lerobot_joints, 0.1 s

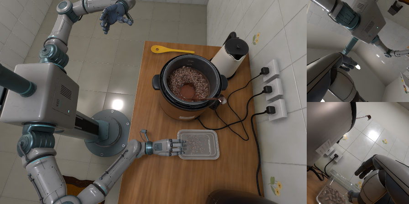R joints 108 57 44 111 -51 73 -68, 665 -226 986, 86 -1 -51, 51 0 86, 40, tips 15 20 122, 21 75 123, 4 75 123, -13 75 120, -28 78 107. L joints 100 89 90 96 57 -120 -135, 407 269 1242, 35 -90 26, 94 35 -4, 93, tips 15 10 122, 22 -104 119, 4 -105 123, -13 -105 120, -28 -102 98. Torso joints 786. Camera 550 -272 1754, -1 33 -94, 100 -5 -2
{"right_j1.pos": 107.9, "right_j2.pos": 57.3, "right_j3.pos": 43.9, "right_j4.pos": 111.0, "right_j5.pos": -51.3, "right_j6.pos": 72.7, "right_j7.pos": -68.3, "right_grip.pos": 43, "right_thumb_x.pos": 15.2, "right_thumb_y.pos": 19.9, "right_thumb_z.pos": 121.8, "right_index_x.pos": 21.2, "right_index_y.pos": 74.6, "right_index_z.pos": 122.9, "right_middle_x.pos": 4.2, "right_middle_y.pos": 75.4, "right_middle_z.pos": 122.6, "right_ring_x.pos": -12.5, "right_ring_y.pos": 75.4, "right_ring_z.pos": 119.7, "right_little_x.pos": -28.1, "right_little_y.pos": 77.5, "right_little_z.pos": 107.3, "left_j1.pos": 99.8, "left_j2.pos": 89.0, "left_j3.pos": 89.8, "left_j4.pos": 96.3, "left_j5.pos": 56.9, "left_j6.pos": -119.8, "left_j7.pos": -135.1, "left_grip.pos": 100, "left_thumb_x.pos": 14.9, "left_thumb_y.pos": 10.2, "left_thumb_z.pos": 122.1, "left_index_x.pos": 21.6, "left_index_y.pos": -104.1, "left_index_z.pos": 118.8, "left_middle_x.pos": 3.8, "left_middle_y.pos": -105.1, "left_middle_z.pos": 122.7, "left_ring_x.pos": -12.5, "left_ring_y.pos": -105.5, "left_ring_z.pos": 119.7, "left_little_x.pos": -28.2, "left_little_y.pos": -101.7, "left_little_z.pos": 98.3, "t1.pos": 786.5}

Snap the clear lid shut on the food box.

{"right_j1.pos": 107.2, "right_j2.pos": 56.9, "right_j3.pos": 43.7, "right_j4.pos": 110.6, "right_j5.pos": -52.0, "right_j6.pos": 73.3, "right_j7.pos": -67.9, "right_grip.pos": 42, "right_thumb_x.pos": 15.1, "right_thumb_y.pos": 20.5, "right_thumb_z.pos": 121.4, "right_index_x.pos": 21.1, "right_index_y.pos": 75.3, "right_index_z.pos": 123.0, "right_middle_x.pos": 4.3, "right_middle_y.pos": 75.4, "right_middle_z.pos": 122.6, "right_ring_x.pos": -12.8, "right_ring_y.pos": 74.9, "right_ring_z.pos": 119.8, "right_little_x.pos": -28.0, "right_little_y.pos": 76.8, "right_little_z.pos": 107.2, "left_j1.pos": 99.8, "left_j2.pos": 89.0, "left_j3.pos": 89.8, "left_j4.pos": 96.3, "left_j5.pos": 56.9, "left_j6.pos": -119.9, "left_j7.pos": -135.1, "left_grip.pos": 100, "left_thumb_x.pos": 15.0, "left_thumb_y.pos": 10.4, "left_thumb_z.pos": 121.7, "left_index_x.pos": 21.6, "left_index_y.pos": -104.5, "left_index_z.pos": 118.5, "left_middle_x.pos": 3.9, "left_middle_y.pos": -105.2, "left_middle_z.pos": 123.1, "left_ring_x.pos": -12.4, "left_ring_y.pos": -105.5, "left_ring_z.pos": 119.8, "left_little_x.pos": -28.1, "left_little_y.pos": -101.0, "left_little_z.pos": 98.8, "t1.pos": 786.5}
